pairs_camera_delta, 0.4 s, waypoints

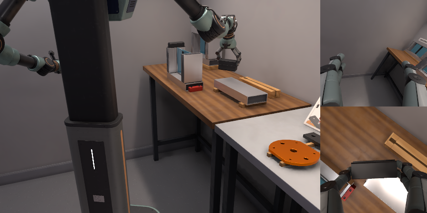R 388 -260 1561, 16 77 62, 86 20 -47, 93, tips 0 -54 146, 12 56 147, -12 56 147. L -511 -230 1520, 15 -18 97, 92 -32 -20, 126, tips 0 75 145, 12 -74 147, -12 -74 147. Base. Camera 1386, -4 -93 -37

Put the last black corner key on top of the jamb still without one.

R: position x=+0 y=+0 z=+2 rotation rx=-0.3 ry=+0.0 rz=+0.0 grip=-15 thumb thumb_x=+0 thumb_y=+36 thumb_z=-4 index index_x=+0 index_y=-29 index_z=-1 middle middle_x=+0 middle_y=-30 middle_z=-2 | L: position x=+0 y=+0 z=+2 rotation rx=-0.2 ry=+0.1 rz=-0.1 | base forward=-35 left=-10 turn_left=+0.1
